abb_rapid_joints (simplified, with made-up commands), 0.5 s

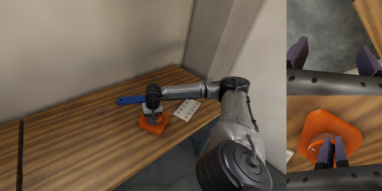R joints 106 111 -118 120 -101 82 -104, 262 -557 949, 0 0 -100, 90 44 0, 8. L joints 101 27 -86 97 100 -98 71, 517 82 1158, 0 0 -100, 0 -100 0, 94. Torso joints 359. Base. Head -75 40. Camera 182 -82 1518, 20 -74 -65, -97 -26 0
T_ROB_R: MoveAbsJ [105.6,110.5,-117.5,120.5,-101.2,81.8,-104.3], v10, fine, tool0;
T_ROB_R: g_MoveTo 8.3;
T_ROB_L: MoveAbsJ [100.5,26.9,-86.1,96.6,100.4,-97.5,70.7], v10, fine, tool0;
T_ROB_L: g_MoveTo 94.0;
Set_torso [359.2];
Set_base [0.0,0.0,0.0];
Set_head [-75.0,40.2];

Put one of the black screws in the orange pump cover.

T_ROB_R: MoveAbsJ [106.9,109.3,-118.7,119.9,-101.5,82.0,-68.4], v20, fine, tool0;
T_ROB_R: g_MoveTo 0.4;
T_ROB_L: MoveAbsJ [100.6,26.9,-86.0,96.6,100.5,-97.6,70.7], v10, fine, tool0;
Set_torso [358.1];
